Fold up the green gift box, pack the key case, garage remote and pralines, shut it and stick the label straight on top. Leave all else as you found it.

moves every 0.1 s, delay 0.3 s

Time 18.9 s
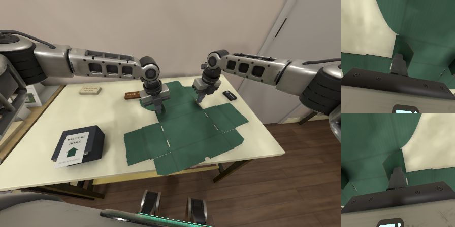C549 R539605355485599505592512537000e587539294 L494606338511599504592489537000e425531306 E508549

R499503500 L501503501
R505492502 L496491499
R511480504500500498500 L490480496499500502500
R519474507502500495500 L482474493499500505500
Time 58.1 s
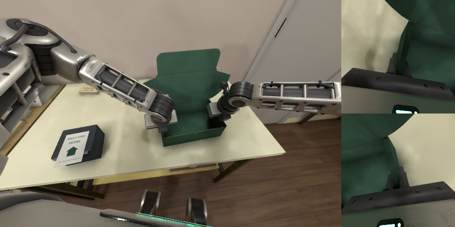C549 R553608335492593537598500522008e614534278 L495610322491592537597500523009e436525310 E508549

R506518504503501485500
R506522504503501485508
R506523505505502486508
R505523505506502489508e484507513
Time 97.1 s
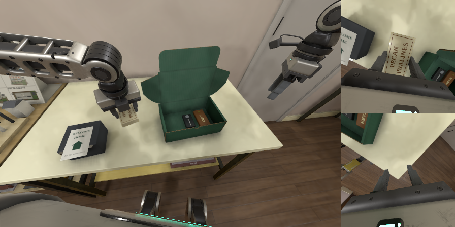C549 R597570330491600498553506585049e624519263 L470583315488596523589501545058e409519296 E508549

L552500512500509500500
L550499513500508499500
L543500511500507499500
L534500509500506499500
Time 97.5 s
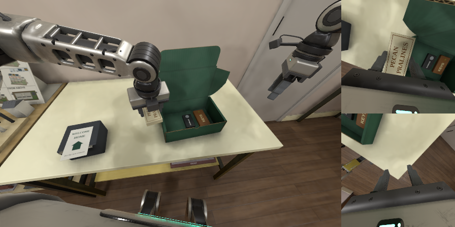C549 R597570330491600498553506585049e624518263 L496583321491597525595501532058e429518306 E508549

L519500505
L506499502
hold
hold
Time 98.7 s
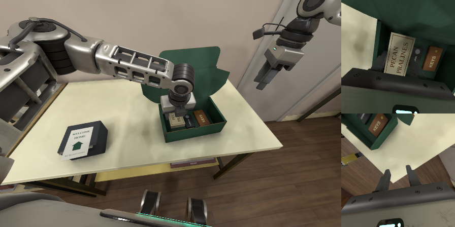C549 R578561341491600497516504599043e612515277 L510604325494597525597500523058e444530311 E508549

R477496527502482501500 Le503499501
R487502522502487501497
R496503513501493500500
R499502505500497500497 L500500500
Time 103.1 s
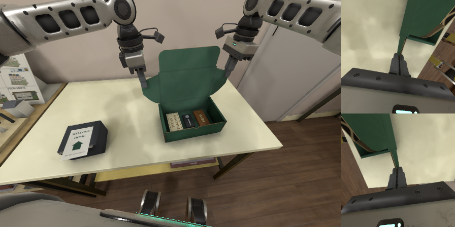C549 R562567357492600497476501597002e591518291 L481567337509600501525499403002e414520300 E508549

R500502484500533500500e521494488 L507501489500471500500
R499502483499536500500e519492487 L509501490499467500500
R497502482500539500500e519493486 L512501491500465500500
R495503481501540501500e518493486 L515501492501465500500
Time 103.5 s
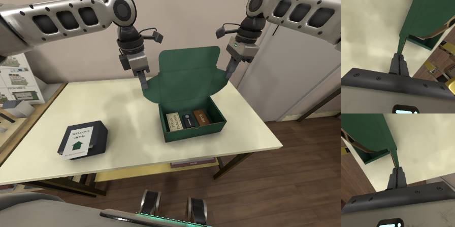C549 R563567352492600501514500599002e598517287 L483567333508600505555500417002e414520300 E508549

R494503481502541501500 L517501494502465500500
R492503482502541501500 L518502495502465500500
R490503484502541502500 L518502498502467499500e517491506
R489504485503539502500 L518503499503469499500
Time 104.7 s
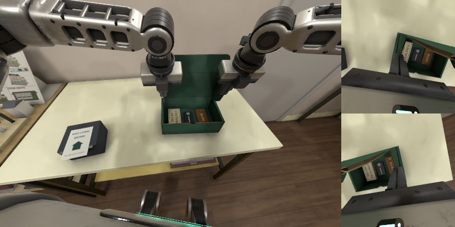C549 R554572332499592539600501499002e614510272 L499572330498592538600498508002e429513305 E508549

R500518489518505498500 L498516499519505499500e504505502
R501518491518503498500 L498516498518505500500e506508504
R502518492517502497500 L498516497518504500500e510514506
R501518494517500497500 L498517496518502500500e515518508
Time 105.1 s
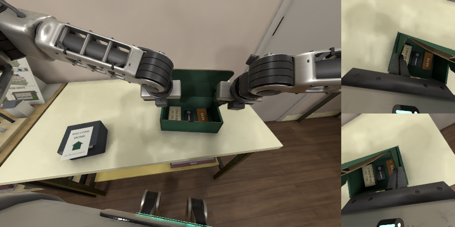C549 R553579326504578563599503490002e617514271 L499579330503578562600496499002e429516306 E508549

R501517496516500498500 L499515496517501499500e517518508
R501514497512501499500 L500512497513500498500
R501503500501501500500 L500501500501500499500
R501492503489501500500 L500490503490500501500
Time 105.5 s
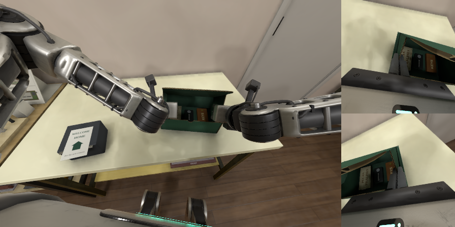C549 R554586324506559581600503491002e616524275 L499586328506559580600498494002e435523309 E508549

R502485505483501501500e503471491 L500483505484499501500
R502485506483501502500e501471491 L500483505484499501500
R501490504489501501500e500483495 L500488504490500500500
L500495502497500500500
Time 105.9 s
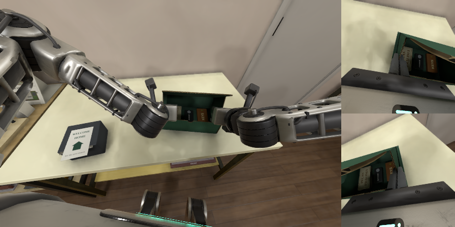C549 R554584324506566575599502490002e616520274 L499584329505567574600498494002e432520308 E508549

R501500501
hold
hold
hold
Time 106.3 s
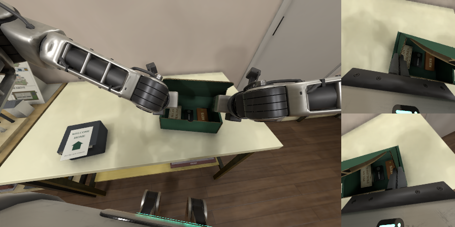C549 R554581325506573568599502490002e616516272 L499581330505573568600498494002e429517306 E508549

L500499500500500499516
hold
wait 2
L500497496499501501500
L500490489497502502500
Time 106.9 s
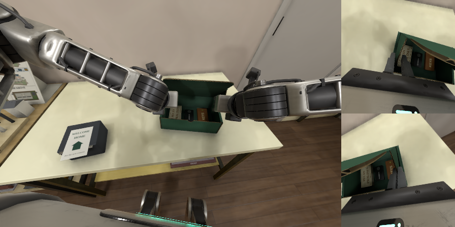C549 R554581325506573568599502489002e616516272 L499581330506574568600498494018e429517306 E508549

L492486486496503502500e489487493
L477487488e474489487
L467491498497503499500e455496478
L466493513495507494500e439505466
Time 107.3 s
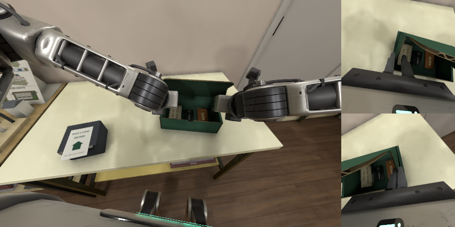C549 R554581325506573568599502489002e616516273 L499578327506575565600499492018e427514304 E508549

L472495525492512490500
L481495531489515487500
L491496535488517486540
L501496538488519485540
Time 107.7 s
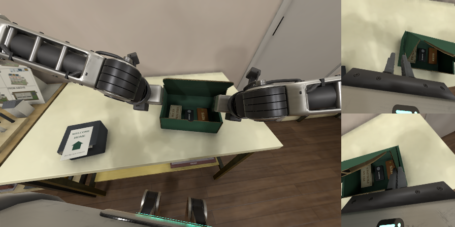C549 R554581325506573568599502489002e616516272 L485574328515579560599493484018e404515291 E508549

L510497539489519484540
L516499538489518484540
L523503532488518484539
L532507523488519484500
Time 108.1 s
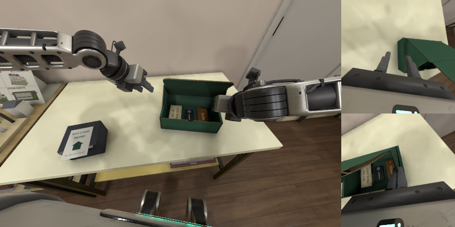C549 R554581325506573568599502489002e616516273 L482572344545581538588468464067e397521286 E508549

L539511512489519484500
L543513502489518484500
L542515497490516486500
L539517494494512490500e537522516
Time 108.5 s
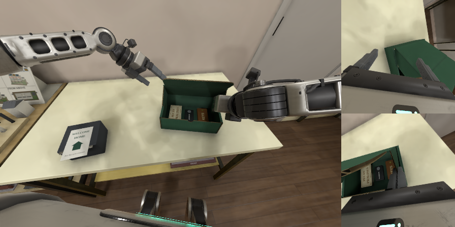C549 R554581325506573568599502489002e616516272 L496575356572569504561439450105e410532298 E508549

L532517493498508495500e527514509
L524515493501503499500e515506505
R500500500500500501516 L515511494503501501500e506503502
L506505495503500502500
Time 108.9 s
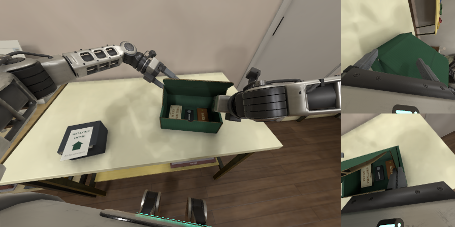C549 R554581325506573568599502489002e616516273 L511581354581557484541426447105e426542306 E508549

R500497496498499500500 L501502497
R502490488496498498500
R500480483495498498500
R495473481495499499500
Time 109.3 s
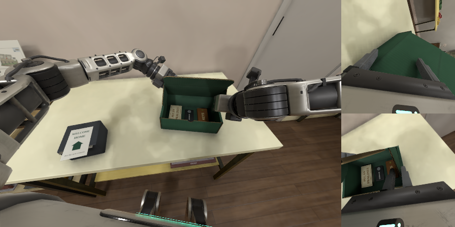C549 R554581325506573568599502489018e617515272 L516585352580558484541428444105e427543306 E508549

R488467482494500500500
R482463482492500501500e489471497
R476462486490500501482e483469501
R471463491489500501500e477472507
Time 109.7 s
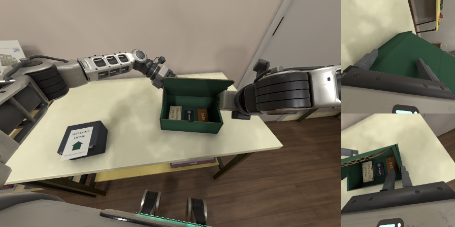C549 R552570317506579562600500491018e617508268 L516585352580558484542428445105e426543306 E508549

R466467495489500501500e472476512
R463469498490500501500
R461472501490500501500
R459477506491500501500
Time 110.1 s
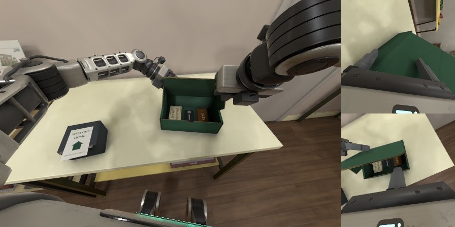C549 R542555312505586551600500492000e607496270 L516585352580558484542428445105e427543306 E508549

R460485512494500501500
R463496517
R470504518e470500514
R479509515e478501510
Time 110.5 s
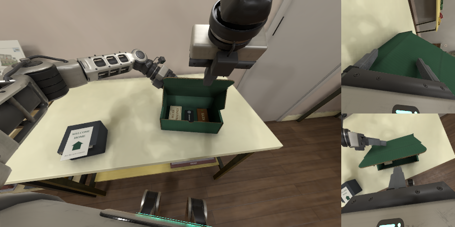C549 R523544314504593538600499492000e591490278 L516585352580558484542428445105e427543306 E508549

R488508509
hold
R499501501
hold
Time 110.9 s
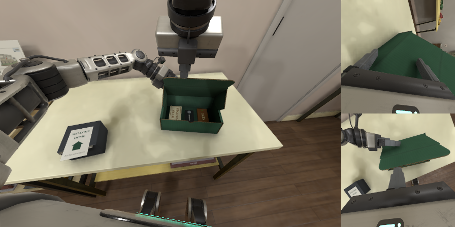C549 R513546320504593537600499491000e581491283 L516585352580558484542428444105e427543306 E508549

hold
R501503502500499500500 L499500499498498499500
R501505504500498500500 L497499498496496499500
R501507503
R500509500 L499499499499499500500
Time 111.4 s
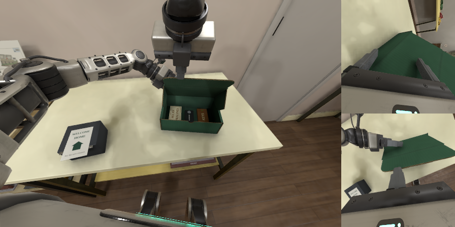C549 R513547321503593538600500492000e581491283 L516585352580558484542428445105e426543306 E508549

R500513495
R500517491
R500520489
R500522490
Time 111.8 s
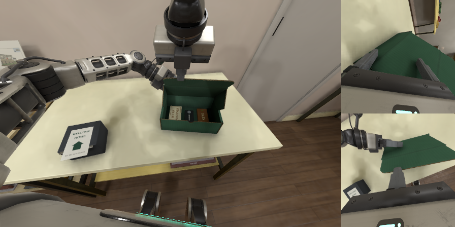C549 R513549321503593538600500493000e581493284 L516585352581557485543426449106e425543306 E508549

R500521493
R500520496
R500520499500500500500
R501520503
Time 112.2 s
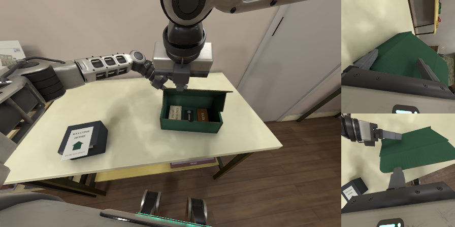C549 R512556315503593538600500494000e581494285 L516585352581557486543426448106e425543306 E508549

R501519505e498505503
R501517505
R501516505
R501517505
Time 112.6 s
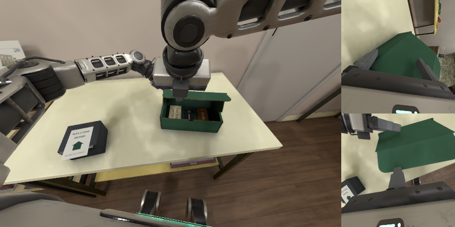C549 R512562313502593537600500494000e581496286 L516585352581557487543426448106e425543305 E508549

R501517506 L500502497500501501500
R501516506 L500502496501501501500
R501517506 L500502496502502501500
R501520507 L500503496503502502500
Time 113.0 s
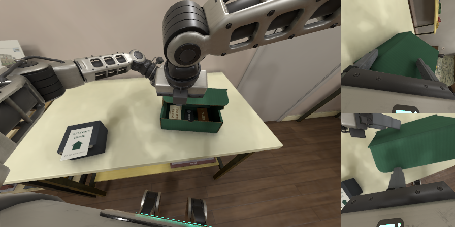C549 R512569315502593537600500494000e580499288 L516584352581557486543427447106e424543305 E508549

R501521508 L501503496506503502500
R501521509 L501504495508503502500
R501521509e496509505 L500506494510504503500
R501520508 L499507494511504504500
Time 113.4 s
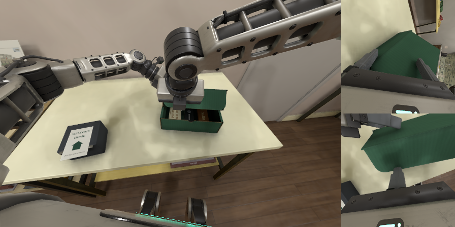C549 R512577317502593537600500494000e579503290 L516585351580559488543431442106e423542305 E508549

R501517506 L500507494512504505500
R501516503 L500506495513504504500
R500513501 L500507496512503504500
R499510499 L499508496512502504500e497491500
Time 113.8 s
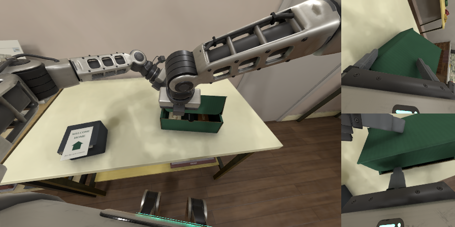C549 R513585319502593537600500494000e578507292 L516586349577564493543441432106e421540304 E508549

R500506498 L500506496511502504500
R500503497 L499506497510502504500
R500501497 L499506498509502503500
R500500496 L499506498508501503500
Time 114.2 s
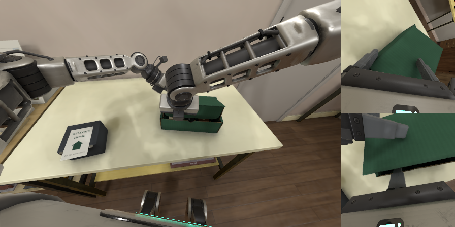C549 R513590319503593537600500494000e577509293 L516588348573568503543457421106e419537303 E508549

R499498490 L500505499506501502500
R498495483 L500504499505501501500
R498492477e497489497 L499505500506501502500
R500487476 L499505500508501502500
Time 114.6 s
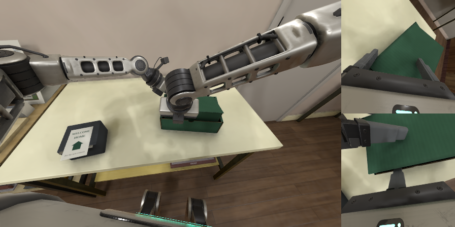C549 R512590316503593537600500493000e577509293 L516589347571570510543468416106e418535303 E508549

R508480482 L500506500510502502500
R519475489 L500508500512502502500
R533474495 L500507500513501502500
R538477496 L499506500512500502500
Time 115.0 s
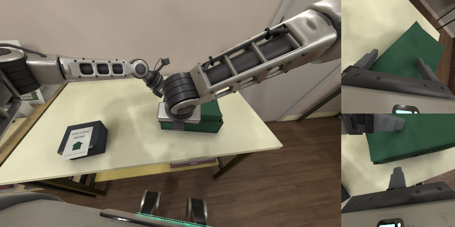C549 R513584306502593538600500494000e578504291 L516590347570569516542477412106e417534303 E508549

R526487498 L499505500509500502500e502491501
R509496500 L500504500506500501500e502493501
Le502496501
R500501500
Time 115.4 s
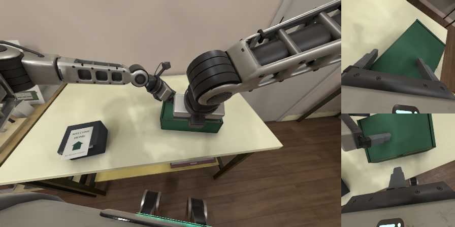C549 R526575305502593538600500494000e593500284 L516592347569567526542493409106e416532302 E508549

hold
hold
R514499504498496500500 L498498501
R528498508496491500500 L497489501500500503500
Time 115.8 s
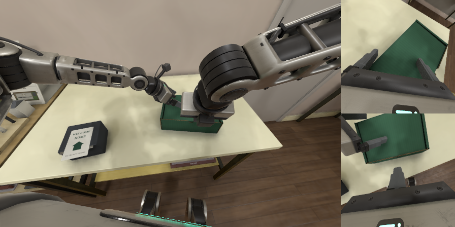C549 R527576305502593538600500494000e593500283 L516592347570566528542494409106e417531302 E508549

R540498510494488500500 L496477501498498506500
R545497511494486499500e544511467 L489471498496497509500
R547496511494485499500 L474473495493496512500
R547496511494484499540 L460478492491495513505e483477486
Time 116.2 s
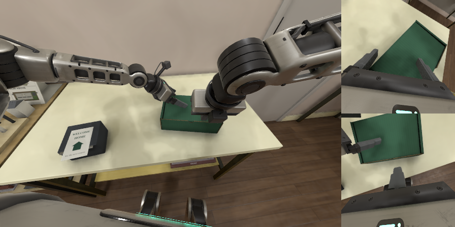C549 R539575308498595531600500507000e606503277 L515586346565571527544494410105e416527302 E508549

R548497512494484498540 L451484491491495514500e480479483
R548497512494484498540 L448490489490495515500
R548497511493485499540 L447493489490495515500
R548497511493485499540 L446494489490495515500
